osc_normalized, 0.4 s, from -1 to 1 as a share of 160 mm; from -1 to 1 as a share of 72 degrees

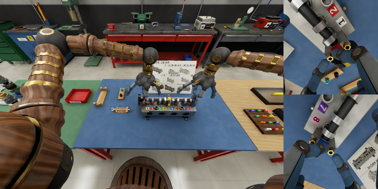R 628 -285 183, 0 0 -100, 100 -4 0, 17, tips 0 -18 179, 116 0 177, -1 18 178, -116 0 177. L 567 78 182, -1 9 -100, -96 -26 -1, 15, tips 0 17 178, 115 0 177, 0 -18 178, -116 0 177. Base. Head 10 48. Camera 115 12 690, 65 12 -75, 18 -98 0

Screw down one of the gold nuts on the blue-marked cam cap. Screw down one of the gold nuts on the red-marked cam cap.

[-0.001, 0.003, -0.002, -0.002, -0.001, 0.522, 0.81, 0.000, 0.000, 0.000, 0.144, 0.000, -0.095, 0.006, 0.005, 0.002, -0.140, 0.000, -0.090, -0.002, 0.000, -0.010, 0.008, -0.049, 0.559, 0.83, 0.000, 0.007, 0.000, 0.099, 0.000, -0.056, -0.003, -0.010, 0.001, -0.110, 0.000, -0.062, 0.000, 0.000, 0.000, 0.000, 0.000]
